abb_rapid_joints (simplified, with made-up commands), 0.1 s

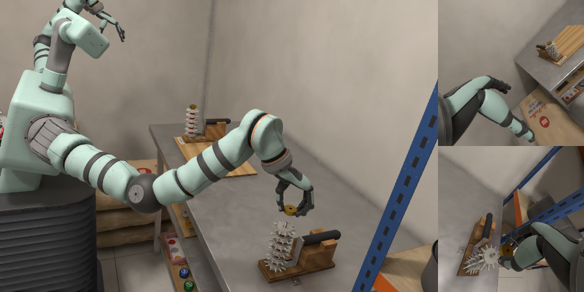R joints 69 69 14 62 74 -120 48, 597 -612 200, 0 0 -100, 86 -51 0, 22, tips 13 21 104, 18 56 105, 3 55 105. L joints -61 95 134 100 158 -134 67, 330 453 374, 0 0 -100, -100 0 0, 81, tips 13 10 103, 18 -89 104, 3 -89 105. Torso joints 117. Base. Camera 175 -1086 619, 39 82 -43, 92 -38 11
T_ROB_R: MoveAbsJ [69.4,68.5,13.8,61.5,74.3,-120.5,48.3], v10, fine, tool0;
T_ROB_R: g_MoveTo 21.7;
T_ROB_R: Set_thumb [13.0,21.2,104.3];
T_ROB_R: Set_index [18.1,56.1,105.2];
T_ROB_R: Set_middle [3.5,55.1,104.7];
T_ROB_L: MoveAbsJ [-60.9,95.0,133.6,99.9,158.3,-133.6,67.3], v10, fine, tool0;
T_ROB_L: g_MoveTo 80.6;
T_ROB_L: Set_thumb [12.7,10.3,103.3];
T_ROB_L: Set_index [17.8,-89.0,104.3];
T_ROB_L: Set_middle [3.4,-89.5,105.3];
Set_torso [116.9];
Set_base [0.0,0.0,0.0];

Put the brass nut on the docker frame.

T_ROB_R: MoveAbsJ [67.5,67.9,14.3,63.2,74.5,-120.1,49.2], v80, fine, tool0;
T_ROB_R: g_MoveTo 7.2;
T_ROB_R: Set_thumb [13.7,27.9,103.0];
T_ROB_R: Set_index [17.7,50.9,104.0];
T_ROB_R: Set_middle [3.6,52.9,103.9];
Set_base [0.0,0.1,0.0];
